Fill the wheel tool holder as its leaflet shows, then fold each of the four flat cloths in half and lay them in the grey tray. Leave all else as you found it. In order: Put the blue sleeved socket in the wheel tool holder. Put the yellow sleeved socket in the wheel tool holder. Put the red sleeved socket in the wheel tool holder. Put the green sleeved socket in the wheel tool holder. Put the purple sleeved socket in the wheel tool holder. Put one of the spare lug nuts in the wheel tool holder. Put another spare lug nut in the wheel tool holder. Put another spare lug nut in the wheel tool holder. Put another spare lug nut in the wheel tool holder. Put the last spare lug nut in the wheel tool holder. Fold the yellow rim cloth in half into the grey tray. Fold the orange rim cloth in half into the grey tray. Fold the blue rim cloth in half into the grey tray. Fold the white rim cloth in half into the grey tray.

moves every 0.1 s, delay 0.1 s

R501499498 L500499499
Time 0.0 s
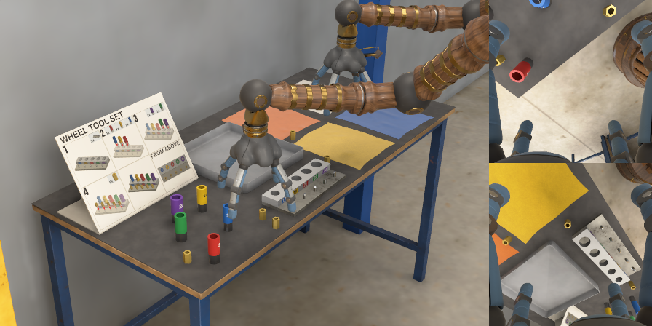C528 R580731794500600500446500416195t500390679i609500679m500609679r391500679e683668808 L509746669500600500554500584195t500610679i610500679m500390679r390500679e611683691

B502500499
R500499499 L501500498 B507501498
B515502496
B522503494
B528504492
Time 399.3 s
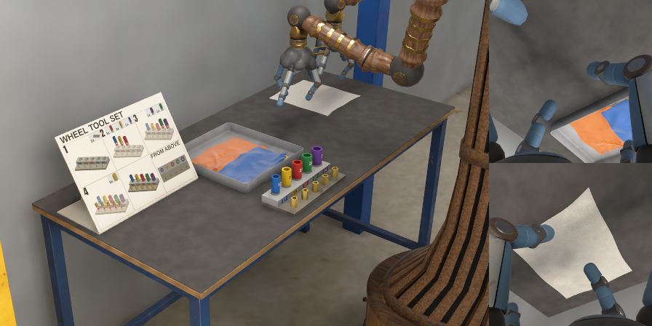C528 R583756914500600500411500545068t500456679i646500657m500544679r354500658e678661952 L548755862500600499589499455067t500544679i646500657m500456679r354500657e633711808

R503502528 L506503536e503486528
R503503528 L507504536
R502503527500499500500 L506504535
R502503527 L506503535
R502503528501500500500e501495503 L505503535501500501500
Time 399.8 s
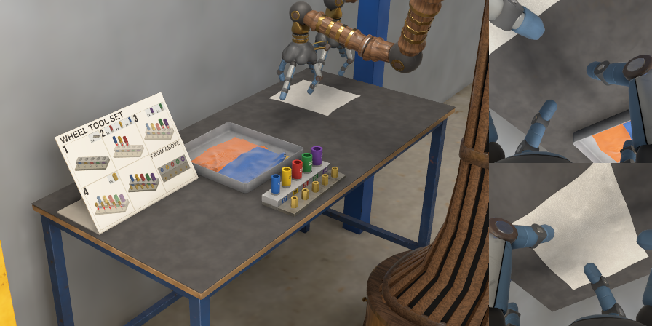C528 R584758931500600499410500544068t500456679i646500657m500544679r354500658e682660955 L551757883501600499589499455068t500544679i646500657m500456679r354500657e634704822

R502504528 L506504535
R502506526 L506506535
R503509526 L506508534
R503512525 L506512533
R503514522 L506515531501499500500
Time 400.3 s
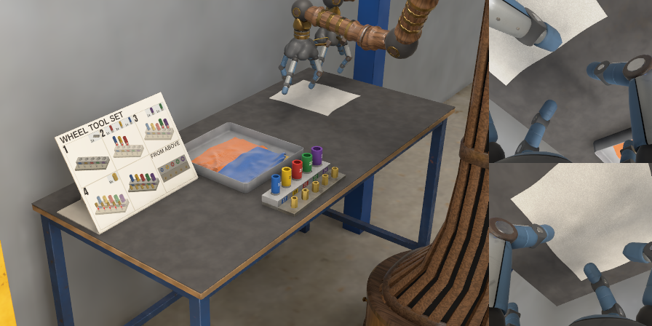C528 R585762947500600500410500544068t500456679i646500657m500544679r354500658e684659956 L554761903500600499590499455068t500544679i646500657m500456679r354500657e632696834

R503513518e495502498 L505515525
R503511514 L505514519
R503508510 L504511513
R502506506 L503507508
R501502503 L502502504
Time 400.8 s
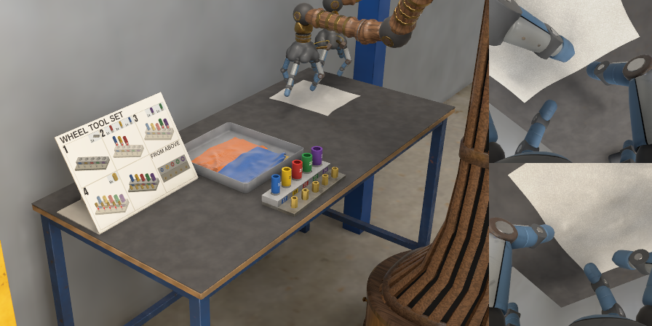C528 R587769957500600500410500544068t500456679i646500657m500544679r354500658e684660955 L556769917501600499590499456068t500544679i646500657m500456679r354500657e628690841

L500500500
hold
hold
hold
hold
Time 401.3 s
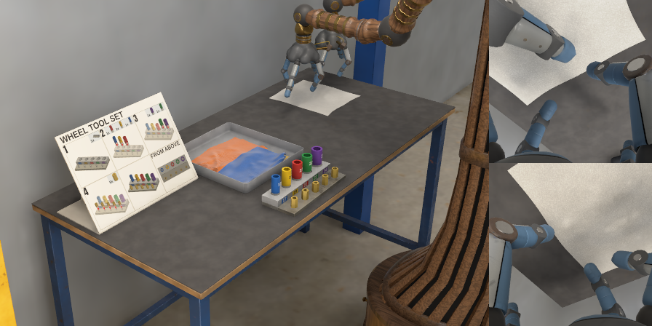C528 R587770958500600500410500544068t500456679i646500657m500544679r354500658e684661955 L556770919500600500590500456068t500544679i646500657m500456679r354500657e627690842

R500499498
R500499497
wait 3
R500500499 L501501499
R500502499 L501503499
R501505499 L501505499
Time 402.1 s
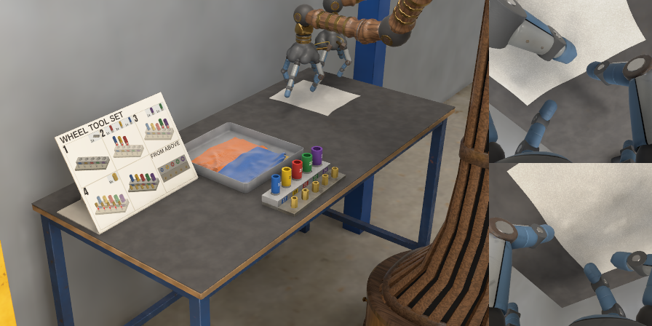C528 R587770958500600500410500544068t500456679i646500657m500544679r354500658e684661955 L556771919500600500590500456068t500544679i646500657m500456679r354500657e627690842

R501507500 L501506499
R501509500 L501508499e496495504
R501510500 L500510500e496495504
R502511500 L501512500500501501500e494496503
R502511500 L501512499
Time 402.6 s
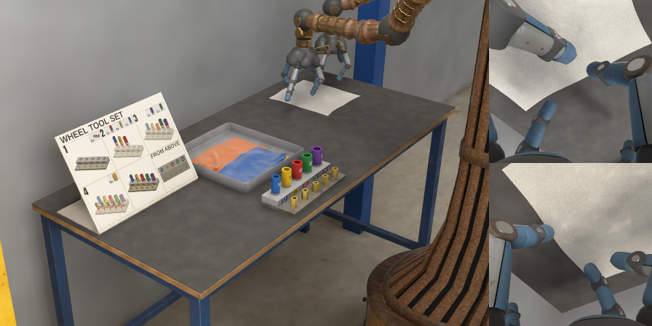C528 R587775958500600500410500544068t500456679i646500657m500544679r354500658e683663953 L557775919500600500590500456068t500544679i646500657m500456679r354500657e627689842

R501511500 L502511499
R501511500 L501511499
R501511499500501499500 L501511500501501500500
R501511499 L501511499
R501509499 L500509498
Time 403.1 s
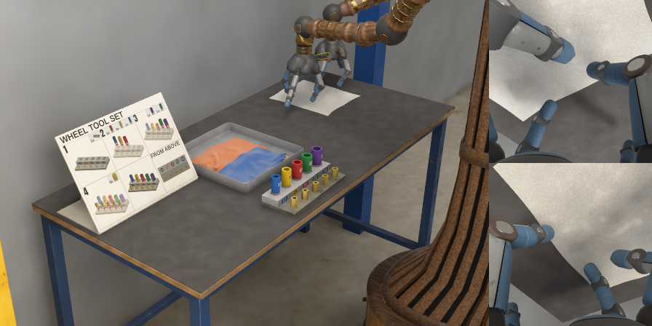C528 R588782959500600500411501545068t500456679i646500657m500544679r354500658e681666950 L557782920500600500589500455068t500544679i646500657m500456679r354500657e625689842

R501507499 L500507498
R500505499 L501505499
R500503499 L501504499
hold
R501500498
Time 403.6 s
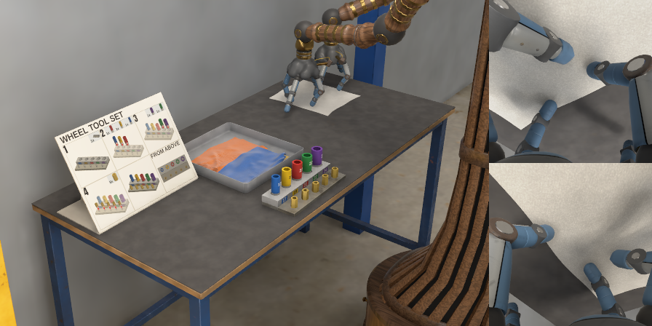C528 R588786959501600500411501545068t500456679i646500657m500544679r354500658e680668948 L557786920500600500589500455068t500544679i646500657m500456679r354500657e623689842

hold
hold
Rt500505500m500495500 Lt500495500m500505500
Rt500510500m500489500 Lt500489500m500510500
Rt500511500m500488500 Lt500488500m500512500
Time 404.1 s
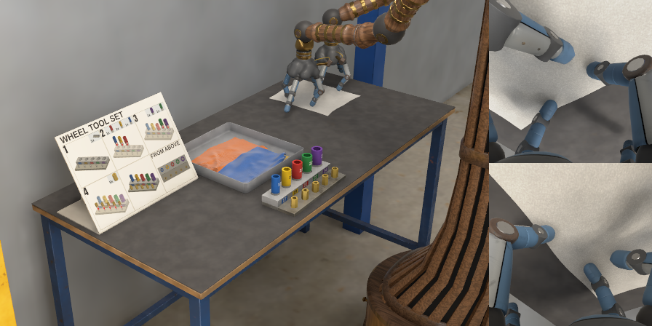C528 R588786959500600500411500545064t500459679i646500657m500543679r354500658e680668948 L557786920500600500589500455065t500542679i646500657m500458679r354500657e623688842

Rt500502499i499500501m500495498r501500501 L500501498t500496499i499500501m500504499r501500501
Rt500505498i494500505m500490496r506500505 Lt500493497i495500504m500508497r505500505
Rt500500501i499500500m500498499r499500500 Lt500494498i492500506m500508498r508500507
Rt500504500i498500501m500495500r501500501 Li492500506m500507498r508500507
Rt500504499i493500505m500496499r507500506 Li492500506r508500506
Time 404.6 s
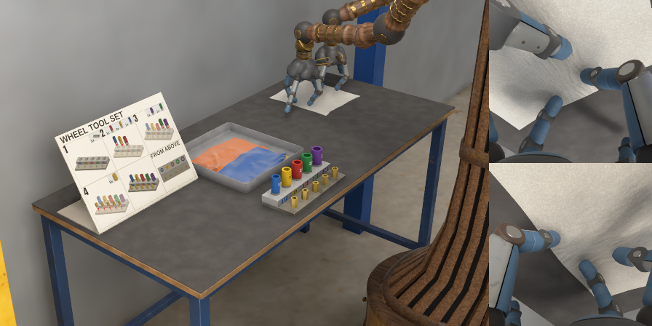C528 R588787959501600500411501545046t500467678i643500660m500533677r356500660e680669948 L557787920500600500589500455040t500531677i640500662m500471677r359500662e623688842

Rt500501500i503500498m500501501r498500498 Lt500498500i493500505m500502500r507500505
Ri504500497m500501501r497500497 Li493500505
Rt500502500i501500499m500498500r499500499 Lt500498500i493500504r506500504
Rt500499501i502500498m500501501r497500498 Lt500504502i513500490m500494503r488500490
Rt500502499i499500501m500497499r501500501 Lr487500490
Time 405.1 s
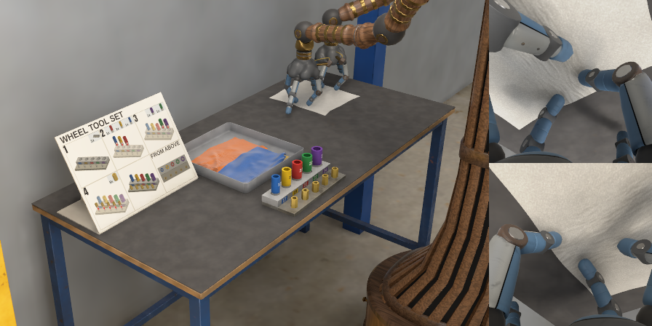C528 R588787959501600500411501545040t500470678i643500660m500530678r357500660e680669948 L557787920500600500589500455035t500528677i630500669m500474677r368500669e623689842

Rt500503499i494500505m500495498r508500506 Lt500505502i514500490m500495502r487500490
Rr508500506 Lt500505502i504500497
Rt500497502i503500497m500503502r496500497 Li501500499
Lt500505502
Lm500498501
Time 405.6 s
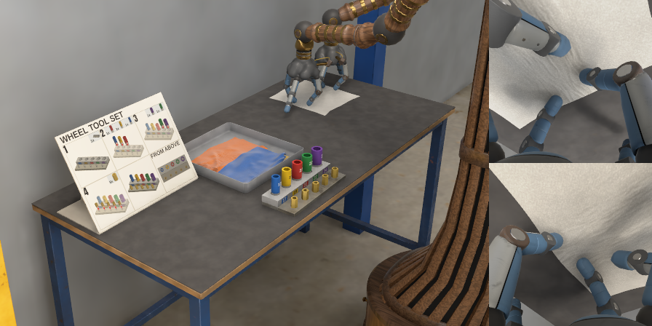C528 R588787959501600500411501545037t500472678i641500661m500528677r357500661e680669948 L557787920500600500589500455042t500531678i645500658m500469679r355500659e623689842

Rt500496501i503500498
Rt500501501m501500501 Lt500500501m500501500
R500500499t500507501m500494501 Lt500493500m500508500
Rt500506500m500495500e494498499 Lm500506500
Rt500505497i498500502m500493497r501500501 Lt500495498i498500502m500506497r500500499
